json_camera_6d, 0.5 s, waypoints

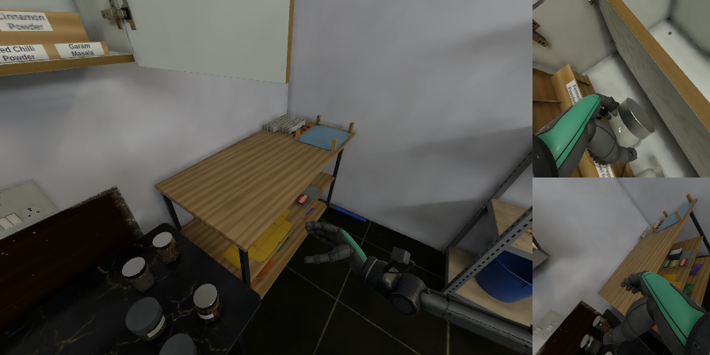R 115 167 533, -97 3 24, 18 -59 79, 91, tips 15 -6 124, 21 99 125, 4 100 125, -12 100 122, -28 99 105. L -767 -242 121, -39 -67 64, 92 -23 32, 73, tips 15 -3 124, 21 -91 126, 4 -91 125, -13 -91 122, -28 -89 109. Base. Head 0 36. Camera 1468, 0 -81 -59
{"right": {"position": [0.115, 0.167, 0.533], "rotation": [-0.160, -0.805, -0.571, 0.175, -0.593, 0.786], "gripper": 0.091, "thumb": [0.015, -0.006, 0.124], "index": [0.021, 0.099, 0.125], "middle": [0.004, 0.100, 0.125], "ring": [-0.012, 0.100, 0.122], "little": [-0.028, 0.099, 0.105]}, "left": {"position": [-0.767, -0.242, 0.121], "rotation": [0.069, -0.711, -0.700, 0.920, -0.227, 0.321], "gripper": 0.073, "thumb": [0.015, -0.003, 0.124], "index": [0.021, -0.091, 0.126], "middle": [0.004, -0.091, 0.125], "ring": [-0.013, -0.091, 0.122], "little": [-0.028, -0.089, 0.109]}, "base": [0.000, 0.000, 0.000], "head": [-0.001, 0.620]}

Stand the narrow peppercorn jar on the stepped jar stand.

{"right": {"position": [0.115, 0.167, 0.533], "rotation": [-0.160, -0.805, -0.571, 0.175, -0.593, 0.786], "gripper": 0.091, "thumb": [0.015, -0.006, 0.124], "index": [0.021, 0.099, 0.125], "middle": [0.004, 0.100, 0.125], "ring": [-0.012, 0.099, 0.122], "little": [-0.028, 0.099, 0.106]}, "left": {"position": [-0.799, -0.280, 0.176], "rotation": [0.079, -0.734, -0.675, 0.928, -0.194, 0.319], "gripper": 0.058, "thumb": [0.017, -0.049, 0.115], "index": [0.020, -0.066, 0.124], "middle": [0.004, -0.076, 0.123], "ring": [-0.013, -0.085, 0.122], "little": [-0.027, -0.088, 0.109]}, "base": [0.000, 0.000, 0.000], "head": [-0.001, 0.619]}
